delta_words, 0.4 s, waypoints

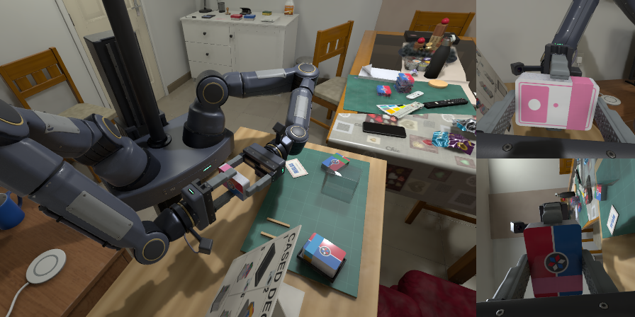R -38 441 406, 74 0 68, 0 100 -1, 58. L -26 442 415, -74 0 -67, -67 0 74, 87. Base. Camera 647, -3 67 75, 100 5 0

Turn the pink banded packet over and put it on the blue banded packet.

R right 0 close 14 L down 1 tipaway 0 open 17
